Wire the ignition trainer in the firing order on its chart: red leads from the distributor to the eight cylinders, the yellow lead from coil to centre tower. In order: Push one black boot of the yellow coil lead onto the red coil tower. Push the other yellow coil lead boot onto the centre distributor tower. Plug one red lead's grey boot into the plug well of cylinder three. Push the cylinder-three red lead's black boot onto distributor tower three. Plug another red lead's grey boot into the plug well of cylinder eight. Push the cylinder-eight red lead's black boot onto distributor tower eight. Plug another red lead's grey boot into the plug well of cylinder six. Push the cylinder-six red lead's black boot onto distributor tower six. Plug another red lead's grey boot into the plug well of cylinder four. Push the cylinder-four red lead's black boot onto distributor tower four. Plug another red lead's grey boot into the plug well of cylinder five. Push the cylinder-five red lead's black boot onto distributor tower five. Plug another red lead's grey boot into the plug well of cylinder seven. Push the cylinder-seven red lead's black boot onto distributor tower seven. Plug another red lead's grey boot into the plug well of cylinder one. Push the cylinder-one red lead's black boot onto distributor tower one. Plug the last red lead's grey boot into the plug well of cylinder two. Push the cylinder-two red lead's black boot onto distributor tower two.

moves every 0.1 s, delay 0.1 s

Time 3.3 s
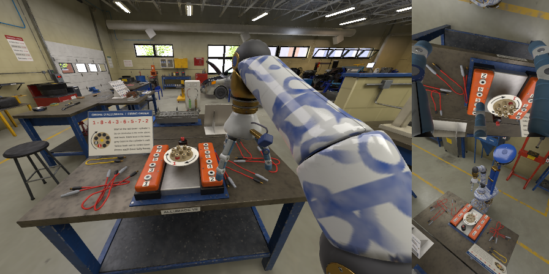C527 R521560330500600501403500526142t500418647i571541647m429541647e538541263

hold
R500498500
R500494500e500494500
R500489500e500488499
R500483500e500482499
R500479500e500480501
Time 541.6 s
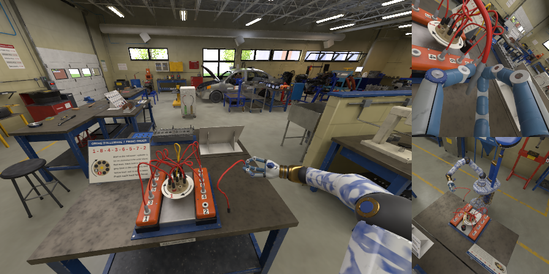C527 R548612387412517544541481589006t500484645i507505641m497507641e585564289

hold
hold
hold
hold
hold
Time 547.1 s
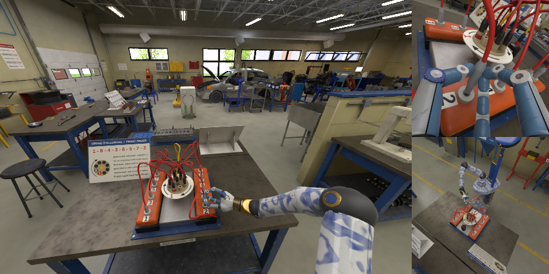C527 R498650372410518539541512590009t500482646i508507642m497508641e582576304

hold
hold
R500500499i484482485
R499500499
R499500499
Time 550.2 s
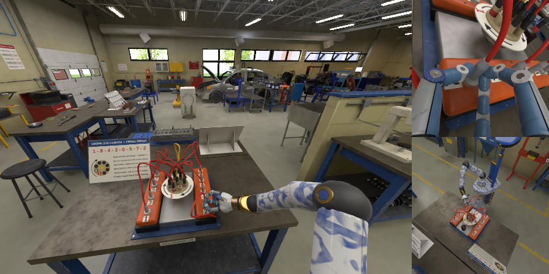C527 R499658372415539535539501592010t500482646i509507642m499508640e575571305

hold
hold
hold
hold
hold
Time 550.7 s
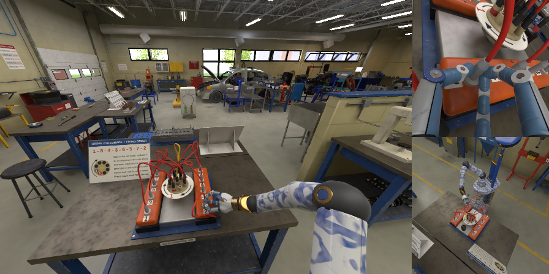C527 R499658372415540535539501592010t500482646i509508642m499508640e575571305

hold
hold
hold
hold
R498506501t500521489i482488487m513489489
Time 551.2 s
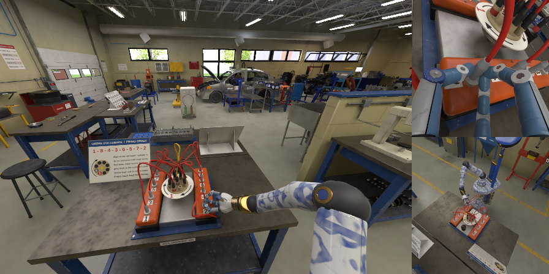C527 R499658372415540536539501592010t500482646i509508642m499508641e575571305

R498505501t500509496i492495495m505494496
R499504501t500499500i500499500m499500500
R499503501i501500500m499500500
R498502500t500498500i501500500m498501500
R499499499t500498500i501500500
R500497499t500496500i504501500m496503500
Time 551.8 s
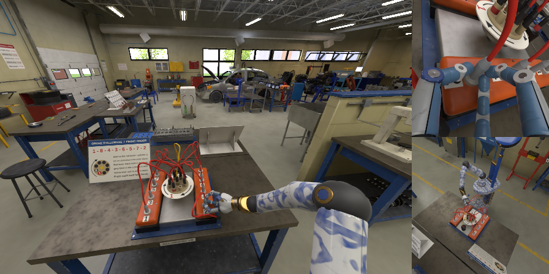C527 R499659371416541536539500592015t500479646i511510643m497509641e575570304

R501496499t500494500i509502502m488504503
R506494497501500501500t500497500i512503503m485503504
R511491495t500498501i513503504m486502505
R517485492500500501500i507502503m491501503
R521480491i501501501m495501502
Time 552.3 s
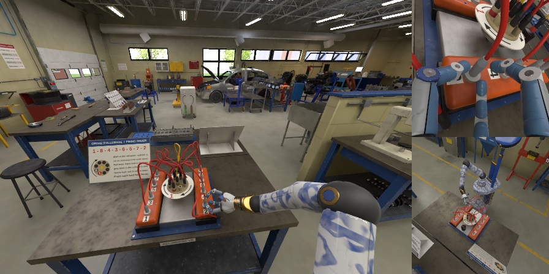C527 R503654369416540536539500592035t500474647i525513647m480513646e576567299

R524477490i498500500
R524477490
R524477490m499500500
R522478491
R514486494
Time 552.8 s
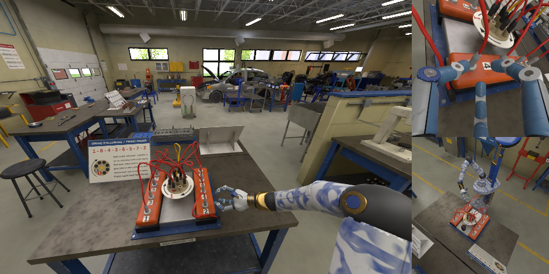C527 R515644365416540536540500592036t500474647i523513647m478513647e575559290

hold
hold
hold
R509510493508500499500t500498500i502501500m498501500
R518522487516499498500t500496500i503502500m496502500
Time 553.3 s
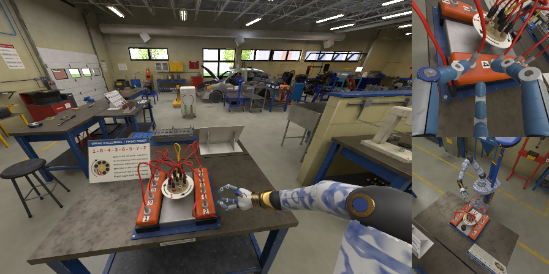C527 R517641363416539536539499592036t500474647i523513647m478513646e575556287

R523527484520499497500
R520527485519500497500
R513527487517500497500
R507527489515499497500
R502527492513499498500
